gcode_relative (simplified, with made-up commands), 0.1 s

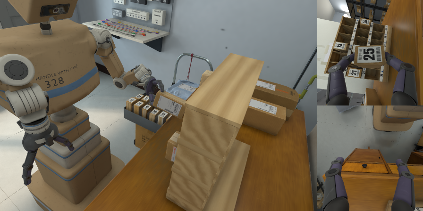R 349 -280 406, 0 0 -100, 0 100 0, 126, tips 0 -74 146, 0 74 147. L 480 157 468, 78 -63 2, -13 -18 -97, 62, tips 0 39 146, 0 -40 146. Base. Camera 787 -456 915, -36 73 -58, 86 50 8

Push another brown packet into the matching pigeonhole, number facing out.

T1 G91 G1 X0.0 Y-0.4 Z-0.1
T2 G91 G1 X3.5 Y-23.6 Z6.5 A1.2 B-0.9 C-0.5 S47.5
